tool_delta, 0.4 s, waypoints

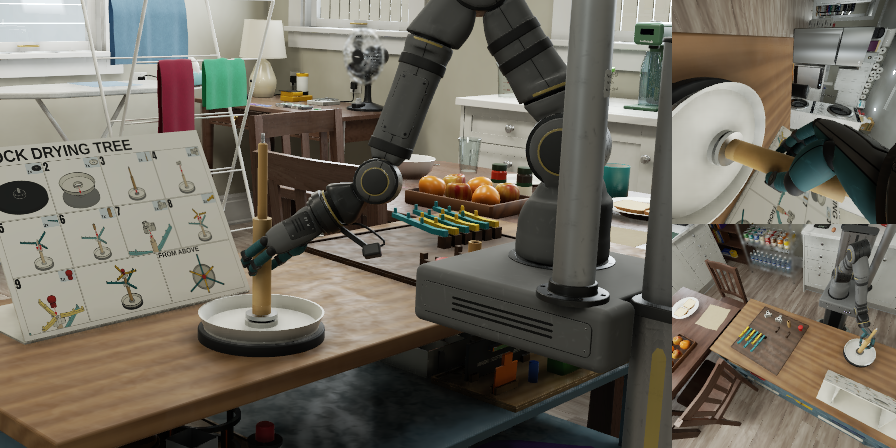R -100 386 1471, -48 68 56, -77 -1 -64, 22, tips 12 22 104, 17 57 105, 3 55 105. Base. Camera 495, 0 21 98, 100 -2 0

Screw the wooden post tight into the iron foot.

R498504500563498557485t502515496i500491498m500495498 B500500500
